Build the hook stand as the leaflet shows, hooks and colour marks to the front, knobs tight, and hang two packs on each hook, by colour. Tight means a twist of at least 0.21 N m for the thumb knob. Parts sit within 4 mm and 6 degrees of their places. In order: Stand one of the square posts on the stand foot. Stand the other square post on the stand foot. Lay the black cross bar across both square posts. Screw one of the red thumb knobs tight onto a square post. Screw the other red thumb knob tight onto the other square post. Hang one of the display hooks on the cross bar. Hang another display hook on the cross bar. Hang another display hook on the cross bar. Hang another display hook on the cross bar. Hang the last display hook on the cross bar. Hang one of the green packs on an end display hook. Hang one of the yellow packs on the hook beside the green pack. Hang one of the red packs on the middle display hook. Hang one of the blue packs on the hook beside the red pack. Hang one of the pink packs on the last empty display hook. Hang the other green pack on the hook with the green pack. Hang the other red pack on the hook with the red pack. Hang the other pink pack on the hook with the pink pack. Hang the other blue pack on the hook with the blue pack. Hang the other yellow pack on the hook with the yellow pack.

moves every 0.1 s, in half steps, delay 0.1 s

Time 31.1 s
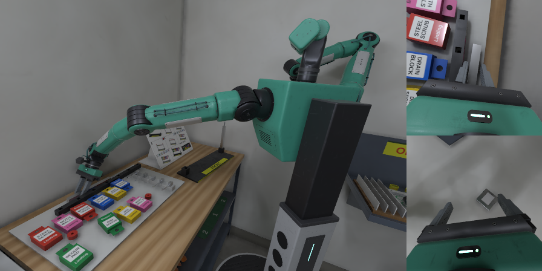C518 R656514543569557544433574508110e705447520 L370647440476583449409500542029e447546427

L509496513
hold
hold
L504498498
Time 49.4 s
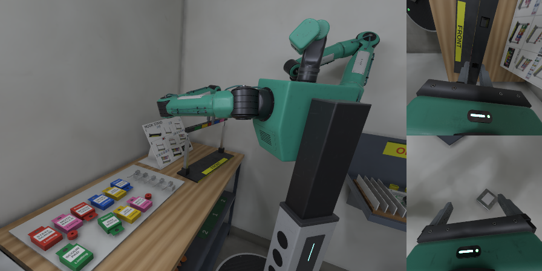C518 R656514543569557544433574508110e705447520 L520580559499600500417499555023e461543489

L500498496
hold
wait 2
L501498497
L500502496499500498500
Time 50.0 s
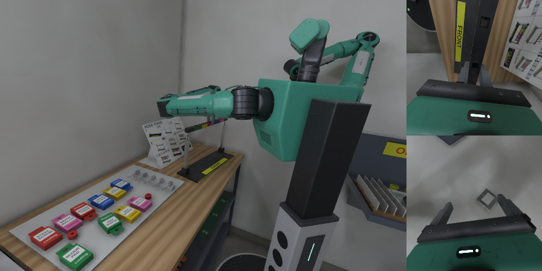C518 R656514543569557544433574508110e705447520 L520580559500600500417499555023e461543489

L501506493
L502506495499500498500
L501508497
L501508497
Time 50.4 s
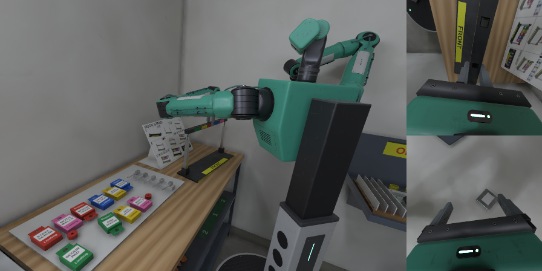C518 R656514543569557544433574508110e705447520 L520582559501600500417501555023e461544488

L501508497
L501508497
L502506499
hold
